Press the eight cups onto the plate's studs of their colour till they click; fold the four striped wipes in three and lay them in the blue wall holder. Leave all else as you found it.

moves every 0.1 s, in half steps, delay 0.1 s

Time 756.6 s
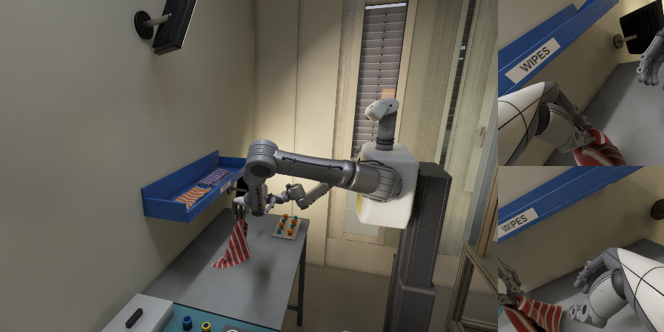C516 R514664594442550436426501567028t515529634i525572635m506573635r488573631e635636657 L487657563486598515566521427000t516462636i526448635m506446637r489449631e512558468

Lt503472489
Lt503472489
Lt503472489
Lt503472489
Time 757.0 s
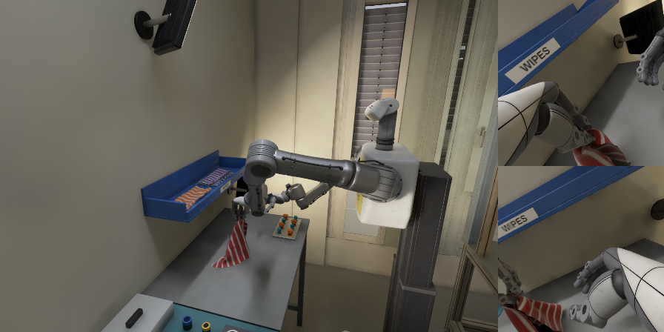C516 R514664594442550436426501567028t515529634i525572635m506573635r488573631e635636657 L487657563486598515566521427000t516462636i526448635m506446637r489449631e512558468

Lt503472489
Lt503472489
Lt503472489
Lt503472489
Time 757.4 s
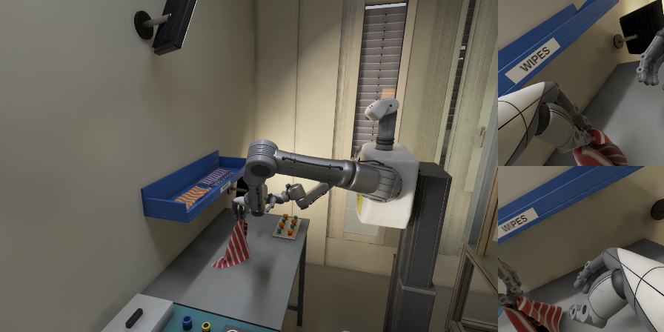C516 R514664595442550435426501567028t515529634i525572635m506573635r488573631e635636657 L487657563486598515566521427000t516462636i526448635m506446637r489449631e512558468

Lt503472489
Lt503472489
Lt503472489
Lt503472489
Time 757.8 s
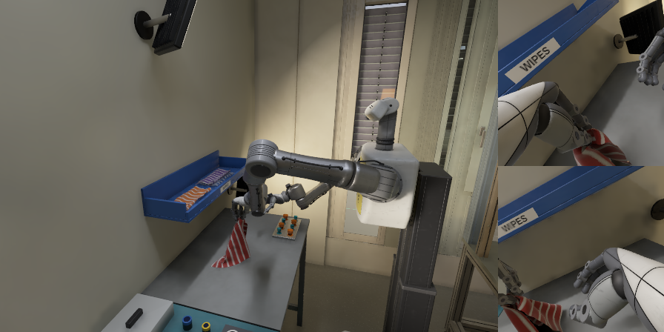C516 R514664595442550436426501567028t515529634i525572635m506573635r488573631e635636657 L487657563486598515566521427000t516462636i526448635m506446637r489449631e512558468

Lt503472489
Lt503472489
Lt503472489
Lt503472489
L503496497500498500500t503472489
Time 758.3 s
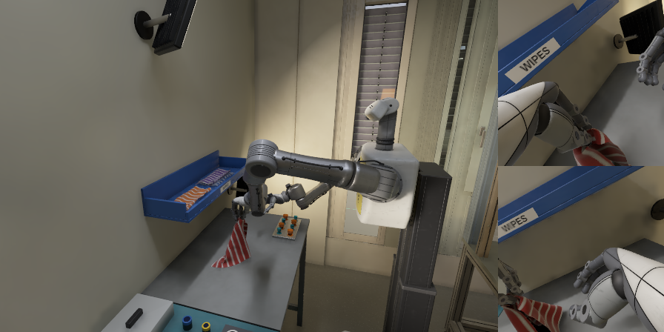C516 R514664595442550436426501567028t515529634i525572635m506573635r488573631e635636657 L487657563486598515566521427000t516462636i526448635m506446637r489449631e512558468

R501500497 L503494497500494500500t503472489
R501500496500502500500 L501490497500488500500t503472489
R500502494499504503500 L501486496500482500500t503472489
R500502494499504503500 L503484497500478500500t503472489e503492514
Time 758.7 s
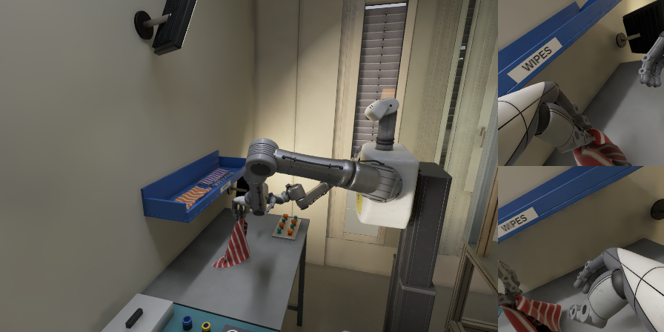C516 R513664594442550436426501567028t515529634i525572635m506573635r488573631e635636656 L487657563485598515569521430000t516462636i526448635m506446637r489449631e513557469

R500504494499504503500 L503482497500476500500t503472489e501496510
R500502494 L501482497501476502500t503472489e503496520
R499504492499504503500 L501482497501478502500t503472489e505484522
R500502494 L503484497498478501500t503472489
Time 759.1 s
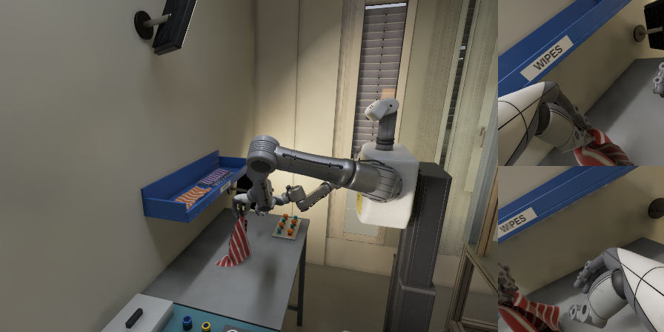C516 R513665593439548437428500569028t515529634i525572635m506573635r488573631e636639654 L487653563483598513579521443000t516462636i526448635m506446637r489449631e513555471

R502504493499504503500 L503484497498478501500t503472489
R501502491 L501482497500476500500t503472489
R499502492498504501500 L501482496500476500500t503472489
R499502492499504503500 L503484495500478500500t503472489
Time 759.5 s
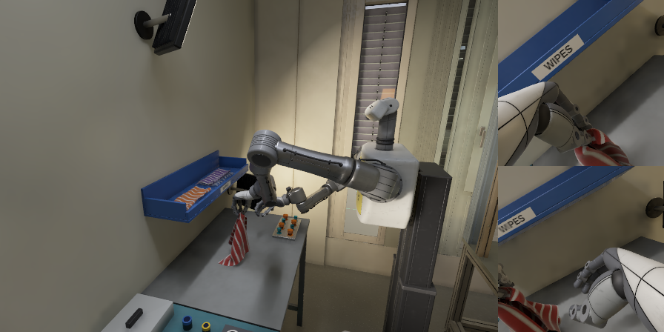C516 R513666592437547438430500571028t515529634i525572635m506573635r488573631e636643652 L487650562481598510587521456000t516462636i526448635m506446637r489449631e515551476

R499504492 L503484497498478501500t503472489
R499504492499502503500 L501482497498476501500t503472489e511484532
R500500494499504503500 L501482497500476500500t503472489e511484532
R500502494 L501482497501478502500t503472489
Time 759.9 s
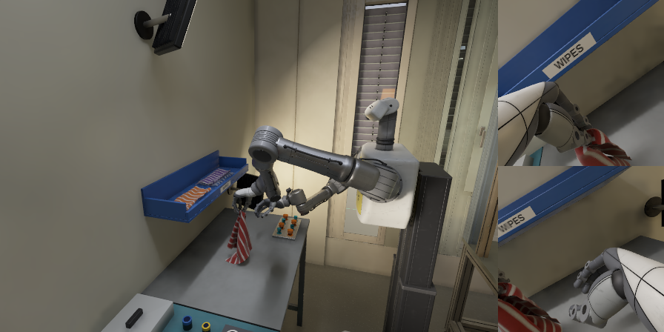C516 R512667591435545438431500572028t515529634i525572635m506573635r488573631e636646650 L487647562480598506594520471000t516462636i526448635m506446637r489449631e516548481

R499502492498504501500 L501482496501478502500t503472489
R501504491e503526478 L501484496498478501500t503472489
R501504491499504503500 L503484497498476501500t503472489
R500504494 L503482497500476500500t503472489
